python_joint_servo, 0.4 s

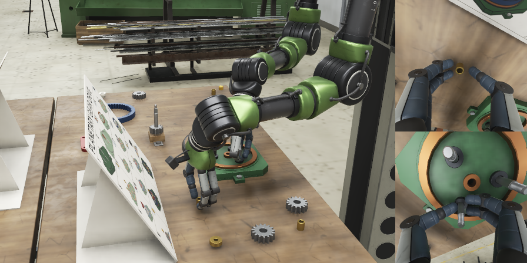R joints -52 3 90 10 -54 163, 356 160 24, 0 0 -100, -41 -91 0, 12, tips 0 -14 128, 12 15 131, -12 15 131. L joints 26 4 88 40 -92 91, 478 335 22, 0 0 -100, 43 -90 0, 28, tips 0 23 145, 12 -22 147, -12 -22 147. Torso joints 761. Base. Camera 566 1309 622, -8 -91 -41, -100 8 0
right.servo_j([-0.912, 0.048, 1.568, 0.182, -0.939, 2.851])
right.gripper.move(0.012)
right.move_thumb(0.000, -0.014, 0.128)
right.move_index(0.012, 0.015, 0.131)
right.move_middle(-0.012, 0.015, 0.131)
left.servo_j([0.450, 0.070, 1.536, 0.698, -1.604, 1.591])
left.gripper.move(0.028)
left.move_thumb(0.000, 0.023, 0.145)
left.move_index(0.012, -0.022, 0.147)
left.move_middle(-0.012, -0.022, 0.147)
torso.move(0.761)
base.move(0.000, 0.000, 0.000)

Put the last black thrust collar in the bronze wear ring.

right.servo_j([-0.913, 0.049, 1.566, 0.182, -0.939, 2.851])
right.gripper.move(0.019)
right.move_thumb(0.000, -0.018, 0.128)
right.move_index(0.012, 0.019, 0.131)
right.move_middle(-0.012, 0.019, 0.131)
left.gripper.move(0.013)
left.move_thumb(0.000, 0.016, 0.145)
left.move_index(0.012, -0.014, 0.147)
left.move_middle(-0.012, -0.013, 0.147)
